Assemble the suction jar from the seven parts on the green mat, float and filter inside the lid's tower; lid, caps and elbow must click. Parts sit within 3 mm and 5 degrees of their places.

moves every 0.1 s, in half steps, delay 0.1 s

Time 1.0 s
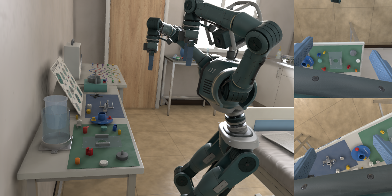C517 R509561576499600500496500400110e543521642 L544541507500600500495500400110e591508454

hold
R500496500 L500496500
R500484500e500484500 L500484500e500484500
R500468500e500468500 L500468500e500468500
R500456500e500456500 L500456500e500458500
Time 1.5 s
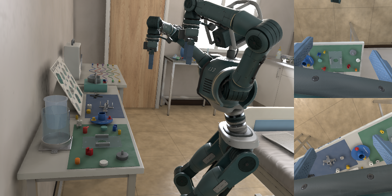C517 R509559576499600500496500400110e543520642 L544538507500600501495501400110e591507454

R500448500e501454498 L500448500e501454503
R500448500e501454498 L500448500e501454503
R500456500e500456500 L500456500e500456500
R500460500e500458500 L500460500e500458500
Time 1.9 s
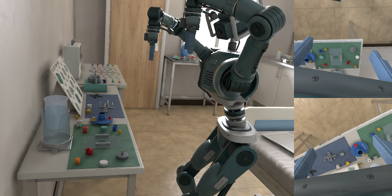C517 R509548576499600500496500400110e543510642 L544528507500600501495501400110e591497454

R500458500e500458500 L500458500e500458500
R500458500e500458500 L500458500e500458500
R500458500e500458500 L500458500e500458500
R500462500e500460500 L500462500e500460500
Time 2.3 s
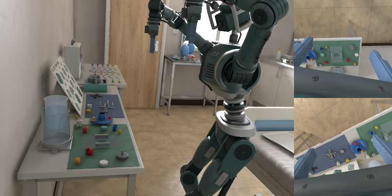C517 R509539576499600500496500400110e543501642 L544519507500600501495501400110e591488454

R500470500e499464502 L500470500e499464497
R500484500e497474503 L500484500e500474496
hold
hold
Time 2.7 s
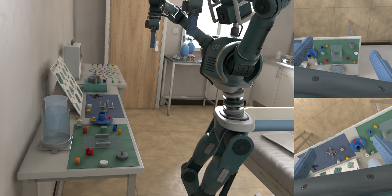C517 R509534576499600500496500400110e543493642 L544514507500600500495500400110e591481454

hold
hold
hold
B504500503
B514500511
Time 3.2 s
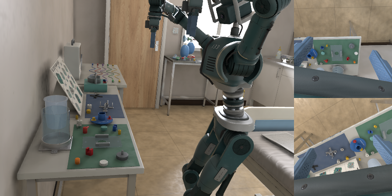C517 R509534576499600500496500400110e543493642 L544514507500600500495500400110e591481454

B526500522
B538501532
B549501540
B557502547
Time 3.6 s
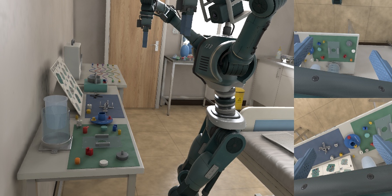C517 R496534569499600500503500400110e529493638 L536513503500600500502500400110e588481453

B562502552
B565503554
B565502554
B563502552
